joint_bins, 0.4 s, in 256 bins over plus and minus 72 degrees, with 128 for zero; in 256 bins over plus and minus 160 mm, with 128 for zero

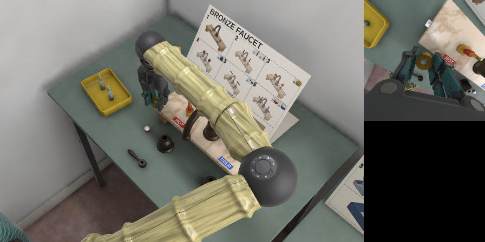R joints 123 52 62 111 -71 -83 63, 684 -253 146, 0 1 -100, -18 -98 -1, 32. Torso joints 497. Camera -14 -563 1129, 54 18 -82, 29 -96 -1

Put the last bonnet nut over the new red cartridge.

132 136 131 119 128 117 90 52 128
